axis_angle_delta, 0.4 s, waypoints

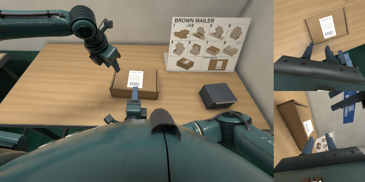R 388 64 157, 99 11 -11, 11 2 99, 40. L 462 171 222, 27 -14 -95, -43 -90 1, 40. Base. Head 9 54. Camera 101 12 579, 58 9 -81, 16 -99 0

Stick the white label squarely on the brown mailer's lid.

done
